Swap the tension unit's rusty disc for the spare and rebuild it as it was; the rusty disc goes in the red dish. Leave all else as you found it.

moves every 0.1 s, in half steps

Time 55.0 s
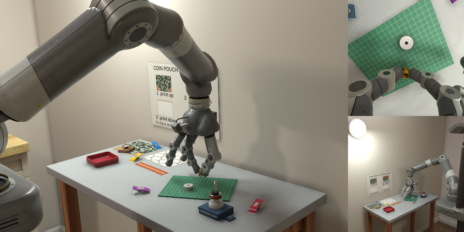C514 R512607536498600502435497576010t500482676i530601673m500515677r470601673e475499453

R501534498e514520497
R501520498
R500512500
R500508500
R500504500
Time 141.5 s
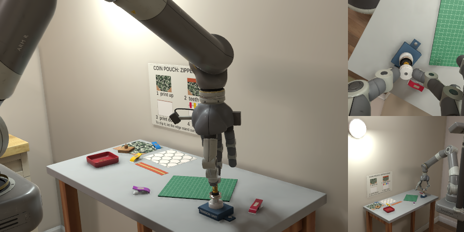C514 R518593491500600500538500592019t500478675i530596676m500520678r470595676e448472444

R500500500500602500500
R499500502500602500500
R500500500500602500500
R500500500500602500500
R500500500500602500500e494496517
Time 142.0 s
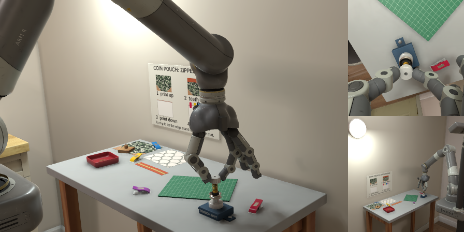C514 R518593491500600500598500518019t500478675i530596676m500520678r470595676e445470452

R500502500500602500500
R500502500500602500500
R500500500500602500500
R500500500500602500500
R500502500500602500500
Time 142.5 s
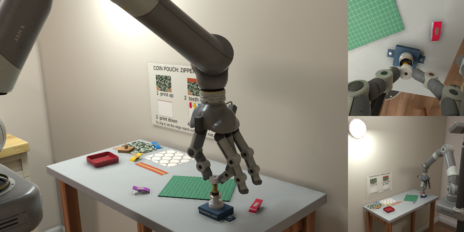C514 R518593491500600500576501435019t500478675i530596676m500520678r470595676e443469457

R500502500498602499500e495498516
R500500500498602499500
R500502500500602500500
R500502500500602500500
R500500500500602500500
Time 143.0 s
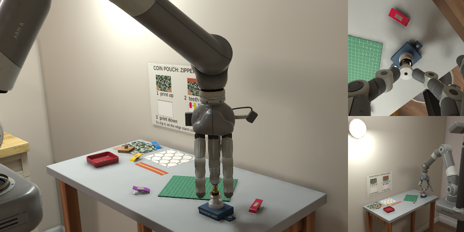C514 R518593491500600500487500401019t500478675i530596676m500520678r470595676e441469463

R500502500500602500500
R500502500500602500500
R500500500500604500500e497500517
R500502500500602500500
R500502500500574500500
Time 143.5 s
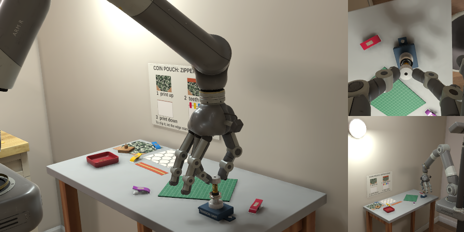C514 R518593490500600501407501463019t500478675i530596676m500520678r470595676e439468468

R500500500499532502500
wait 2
Rt500507498i500499500
R500504500t500503499m500494498
Rt500499500i500501500m500501500
R497506501t500498500i500501500m500502500
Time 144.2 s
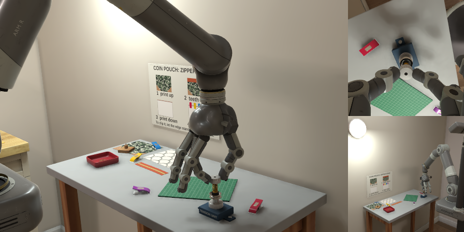C514 R518593490500600500405500470021t500477675i530595676m500521678r470595676e439469469

R497506501500492500500t500497500m500503500
R498504499500454500500t500496500m500504500
R500502500500416500500
R500500500500400500500t500497500
R501500498501398498500i500503498r500504498e507500474
